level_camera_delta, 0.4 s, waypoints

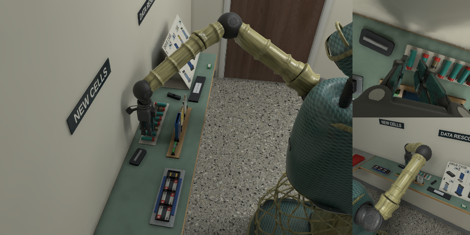R -157 1054 1098, 0 100 0, 19 0 98, 26. Base. Camera 1981, -1 67 75, 100 2 0

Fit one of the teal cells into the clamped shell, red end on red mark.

R498549500500501500500 B500500500
